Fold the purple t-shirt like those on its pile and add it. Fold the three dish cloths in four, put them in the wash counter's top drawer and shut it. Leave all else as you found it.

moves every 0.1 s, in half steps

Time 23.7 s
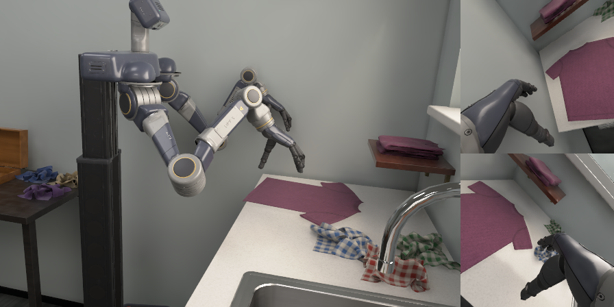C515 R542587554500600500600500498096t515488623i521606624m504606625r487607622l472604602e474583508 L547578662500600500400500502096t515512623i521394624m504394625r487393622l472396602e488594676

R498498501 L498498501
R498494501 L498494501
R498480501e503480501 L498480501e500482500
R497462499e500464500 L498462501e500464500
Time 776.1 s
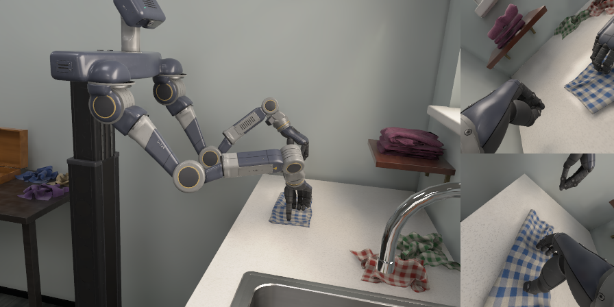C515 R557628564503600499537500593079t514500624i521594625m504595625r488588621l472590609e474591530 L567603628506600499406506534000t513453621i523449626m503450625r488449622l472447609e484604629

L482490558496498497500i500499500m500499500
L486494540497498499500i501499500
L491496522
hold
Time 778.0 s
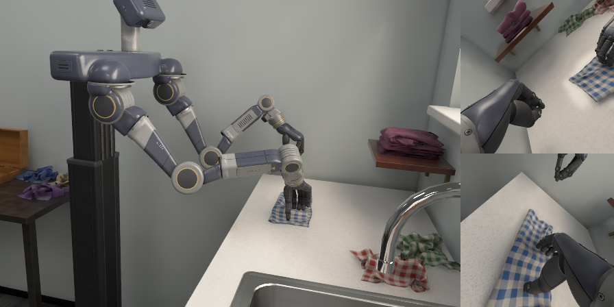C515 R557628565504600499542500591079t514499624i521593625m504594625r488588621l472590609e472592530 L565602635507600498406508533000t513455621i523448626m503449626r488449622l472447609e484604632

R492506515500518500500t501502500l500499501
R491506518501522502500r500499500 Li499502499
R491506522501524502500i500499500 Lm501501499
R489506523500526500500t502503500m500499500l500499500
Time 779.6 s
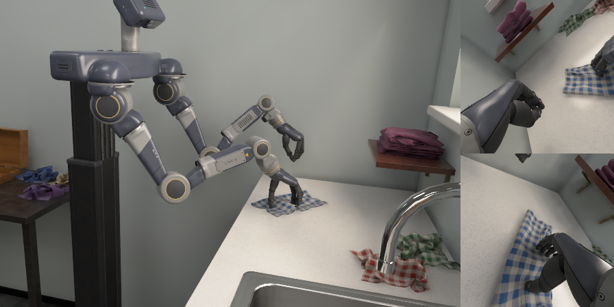C515 R551628582502600497593499535073t512502624i520590625m504590625r488586621l472587609e460604541 L565602635507600498406508533000t513455621i522449626m503449626r488449622l472447609e484604632

R485508523500528500500
R486508522500528500500 Li499502499
R486508520500528500500
R486508520500528500500
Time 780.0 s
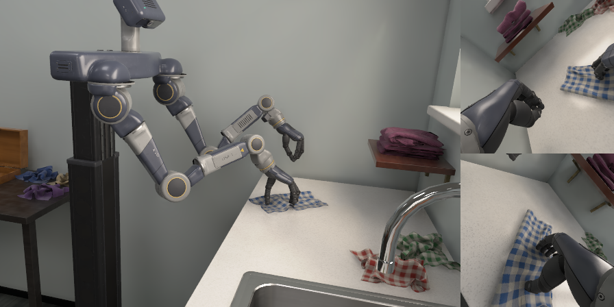C515 R549628587501600497599499515073t512502624i520590625m504590625r488586621l472587609e460604545 L565602635507600498406508533000t513455621i522449625m503449626r488449622l472447609e484604632

R486508520500528500500 Li500502500
R486508520500528500500
R486508520500528500500
R486506520500528500500
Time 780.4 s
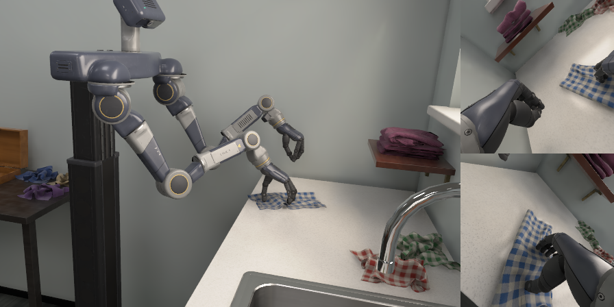C515 R547628591501600497600499495073t512502624i520590625m504591625r488586621l472587609e460603549 L565602635507600498406508533000t512455621i522449626m503449626r488449622l472447609e484604632

R486506520500526500500
R486506520500526500500 Li499502499
R486506518498526501500
R487506515498522501500 Lm500502499
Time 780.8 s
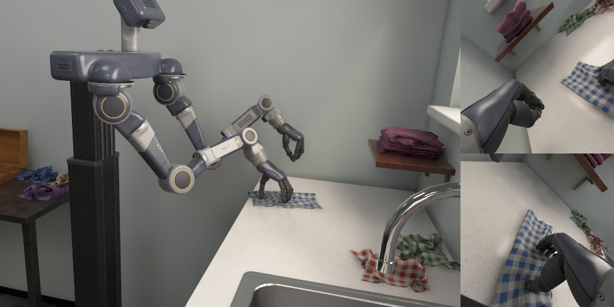C515 R544628595500600496597499476072t512503624i520590625m504591625r488586621l472587609e461601554 L565602635507600498406508533000t512456621i522449626m503449626r488449622l472447609e484604632

R488506512500520500500
R489506510500516500500
R490506507500512500500
R493506504500508500500
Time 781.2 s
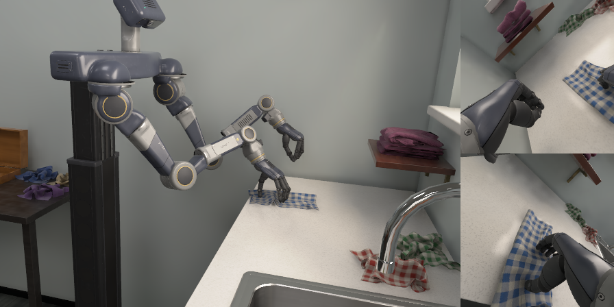C515 R543628597499600496593499464072t513503625i520590625m504591625r488586621l472587609e462599557 L565602635507600498406508533000t512456621i521449626m503449626r488449622l472447609e484604632

R495506503500504500500
hold
hold
hold
R494506501500502500500t502499500i501501500m500501500r500501501l500502499
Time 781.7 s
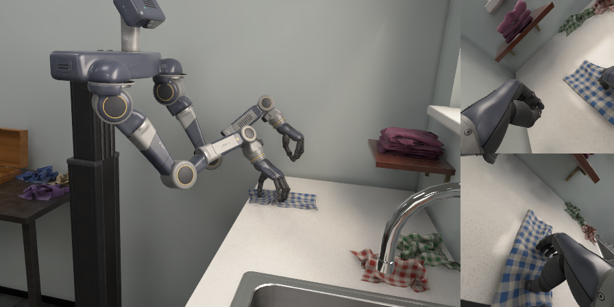C515 R543628598499600496593499463072t513503624i520590625m504591625r488586621l472587609e462599558 L565602635507600498406508533000t512456621i521449626m503449626r488449622l472447609e484604632

R490506503500504500500t502494501i501506501m500506501r500509501l500508498
R487506502500506500500t502488500i500508501m500511501r500513500l500512496
R484506503500508500500t502488499i500508500m500511500r500516499l500513495
R484508503500510500500t502491498i500509498m500510499
